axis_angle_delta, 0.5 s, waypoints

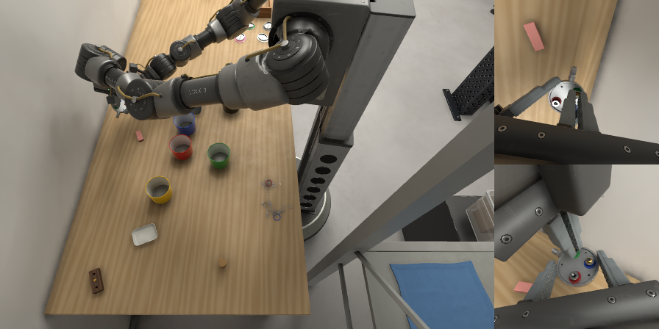R 672 53 895, 68 62 -39, 73 -65 23, 64. L 680 72 916, 30 -1 -95, 95 10 30, 6. Base. Camera 96 702 1724, 8 -49 -87, -99 -16 1

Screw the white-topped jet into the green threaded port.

right position: 0.0 -0.1 0.0; rotation: -0.54 0.15 -0.83 0.2; gripper: 5.4
left position: -0.1 0.1 0.2; rotation: 0.36 0.44 0.82 0.1; gripper: 2.1
base: 0.0 0.0 0.0
